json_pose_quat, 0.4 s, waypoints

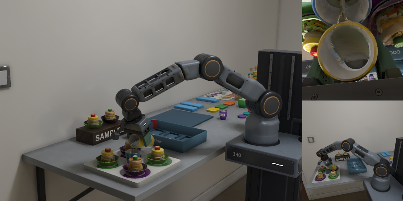R 480 -315 98, -41 1 -91, 0 -100 -1, 55. Base. Camera 1643 626 609, -77 -59 -23, -61 79 1
{"arm": {"position": [0.480, -0.315, 0.098], "rotation": [0.007, -0.977, 0.001, 0.211], "gripper": 0.055}, "base": [0.000, 0.000, 0.000]}

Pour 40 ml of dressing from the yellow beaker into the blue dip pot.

{"arm": {"position": [0.482, -0.315, 0.100], "rotation": [0.005, -0.974, 0.001, 0.225], "gripper": 0.047}, "base": [0.000, 0.000, -0.001]}
